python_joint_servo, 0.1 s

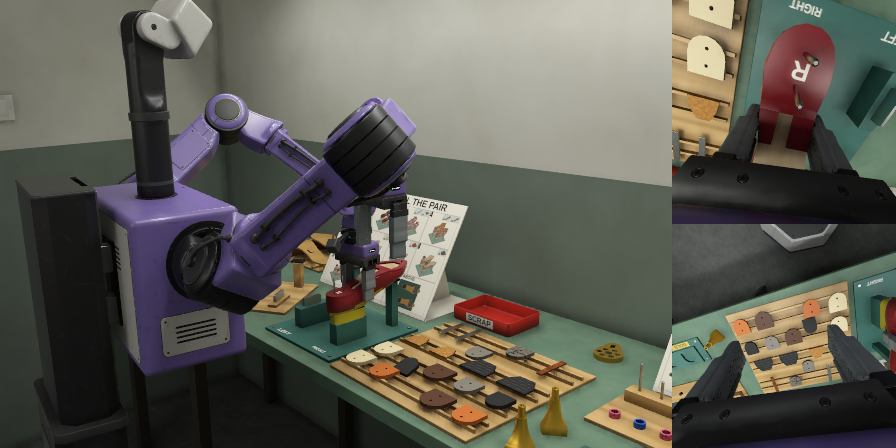R joints 152 46 55 118 -16 -104 90, 387 -168 305, 0 0 -100, 0 100 0, 94. L joints 132 12 34 95 -26 -62 74, 515 107 112, 2 1 -100, -21 98 0, 53. Torso joints 665. Base. Camera -272 -1125 621, 50 84 -23, 86 -52 -3
right.servo_j([2.645, 0.806, 0.966, 2.056, -0.283, -1.823, 1.573])
right.gripper.move(0.094)
left.servo_j([2.296, 0.211, 0.597, 1.663, -0.461, -1.080, 1.298])
left.gripper.move(0.053)
torso.move(0.665)
base.move(0.000, 0.000, 0.000)

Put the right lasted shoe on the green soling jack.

right.servo_j([2.638, 0.802, 0.965, 2.045, -0.283, -1.825, 1.567])
left.servo_j([2.268, 0.205, 0.592, 1.654, -0.464, -1.067, 1.290])
left.gripper.move(0.043)
torso.move(0.664)
